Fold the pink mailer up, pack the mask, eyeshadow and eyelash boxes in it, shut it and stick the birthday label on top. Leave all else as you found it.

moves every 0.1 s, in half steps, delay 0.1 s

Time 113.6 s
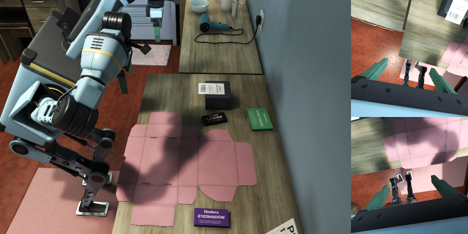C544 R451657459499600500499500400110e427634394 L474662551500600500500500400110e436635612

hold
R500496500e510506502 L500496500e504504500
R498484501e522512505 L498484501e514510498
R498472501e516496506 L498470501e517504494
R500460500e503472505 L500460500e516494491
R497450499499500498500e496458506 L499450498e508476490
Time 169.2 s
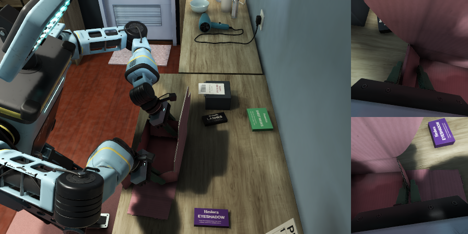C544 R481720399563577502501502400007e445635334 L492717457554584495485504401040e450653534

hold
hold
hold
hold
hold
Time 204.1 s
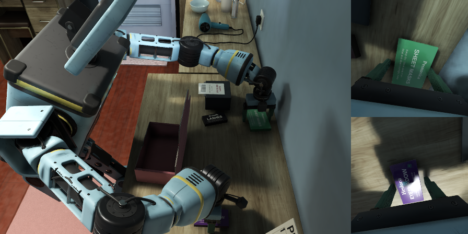C544 R520725366500600500493500400075e467637320 L577724478500600500600500505090e507656507

hold
hold
hold
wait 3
R500458500 L488462503
R500414500 L474422505
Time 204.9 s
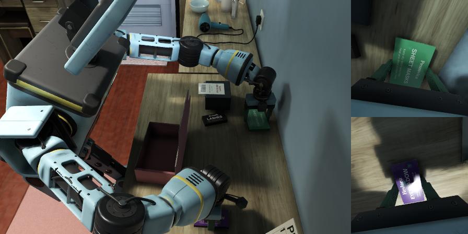C544 R520722365500600500493500400057e466636319 L576722478500600500600500505084e507655510

R496392500e482448489 L464410512500502500500
R492396497500502500500 L457428517500506500500
R493400494 L463448519500518500500
R491400491500504500500e476456491 L468464521500528500500
R487400491500504500500e475452494 L469476523501534502500
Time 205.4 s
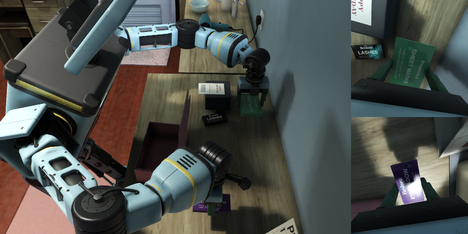C544 R519694364500600500492500400057e460623316 L566705483501600500600499492084e504646528

R488406492500504500500 L466480527501534502500
R493442494 L464482527500534500500
L464484527498534501500
L465484529498534501500e476486548
L463484530501534502500
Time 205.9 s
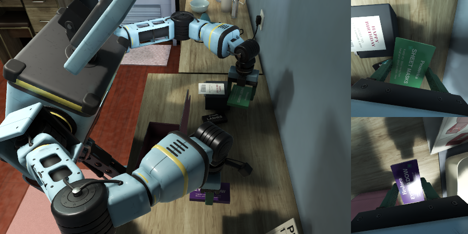C544 R517681363500600500490500401057e456618315 L557700490500600500592499461084e498644541

L463484530503534501500
L462484528500534500500
L463484530500532500500
L467486528500530500500
L479490516501520502500
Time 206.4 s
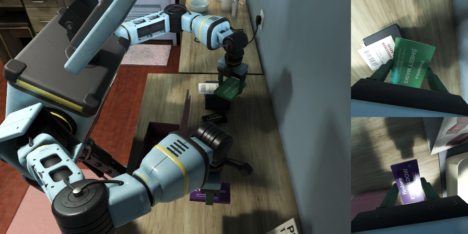C544 R517681363500600500490500401057e456618315 L547696498501600500575499434084e491642552

hold
R500500500 L501498497500500500500
L502500499
hold
hold
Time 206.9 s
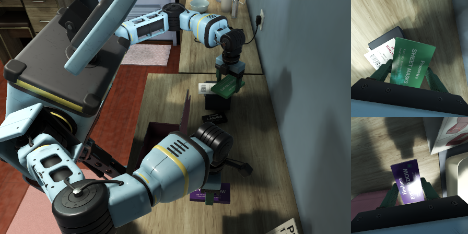C544 R517681363500600500490500401057e456618315 L546695499500600500573500432084e491642552

hold
R500498500
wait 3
B496500500
B485500500
B470499499
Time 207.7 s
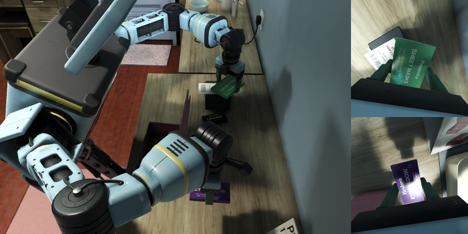C544 R517681363500600500490500401057e456617315 L546696499500600500573500432084e490642552

B456499499
B447499499
B443499499
B445499498
B453499499
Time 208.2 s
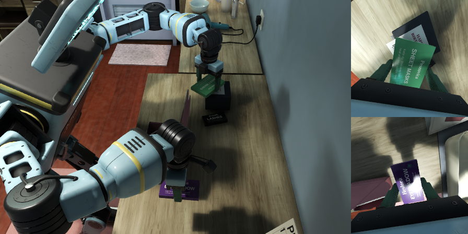C544 R493681366500600500490500401057e432617318 L522695501500600500573500432084e467642555

B464499499
B479499499
hold
hold
R506504499499500503500
